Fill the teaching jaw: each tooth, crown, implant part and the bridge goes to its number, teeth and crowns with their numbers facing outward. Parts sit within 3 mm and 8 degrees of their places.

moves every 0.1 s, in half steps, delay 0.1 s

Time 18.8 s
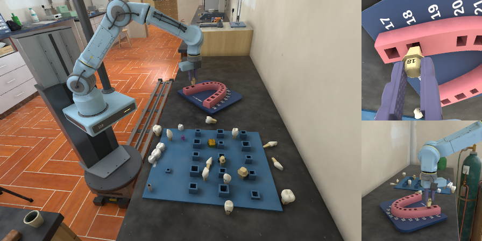C538 R509607464500600500591500542017e433527465

R496506493500498497500
R497506494
R499504499
R501508501
R500514500
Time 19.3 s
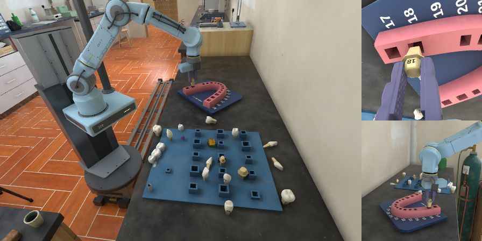C538 R509608463501600500590499543017e433527464

R500516500
R500520500
R500520500
R500520500
R500514500
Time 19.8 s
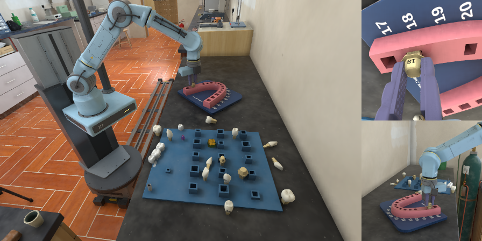C538 R509613463501600500590499543017e434528464

R500510500
hold
hold
hold
R500500500500500500510
R500500500500500500509
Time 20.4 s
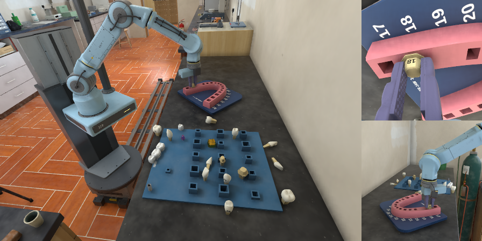C538 R509615463501600500590499543017e435529464

hold
hold
R500498500
R501494501
R501486499
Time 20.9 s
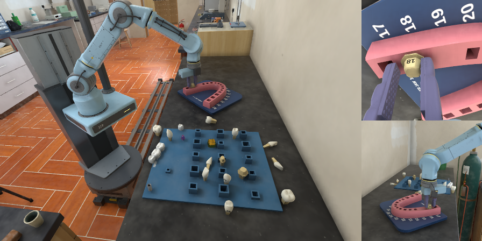C538 R509615463501600500590499543026e435529464

R500474494500498500500
R495470477500494503500
R487474455500486503500
R477482425501480504506
R469486402503474506500
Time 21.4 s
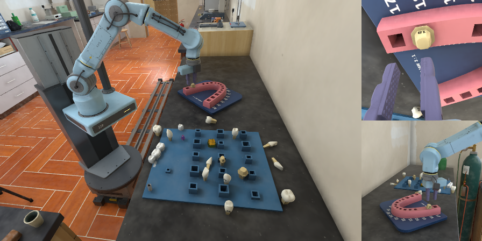C538 R507608456500600500587500550026e433527461

R466490391503470506500
R463490385503468506500
R461490382504466507500
R462490381504466507500
R462494383503468506500
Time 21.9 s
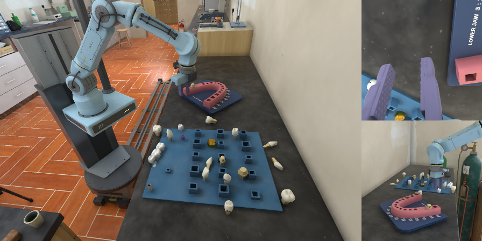C538 R497605425493600503569502573032e428524445

R462496383503468506500
R462498381504466507500
R464504379506466506500
R463508385506468506500
R463510391506470506500
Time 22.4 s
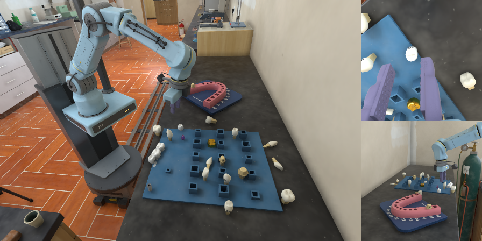C538 R487605393487599504542502591032e425528428

R470510406504474504500
R478508435503482503500
R488504464501490501500
R496500487
hold
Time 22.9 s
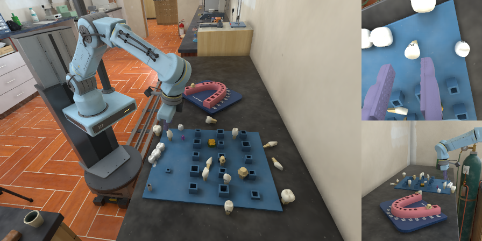C538 R481607374483598505525500597032e424534415

hold
R507510499
R511520497501502499500
R507526499
R499524499
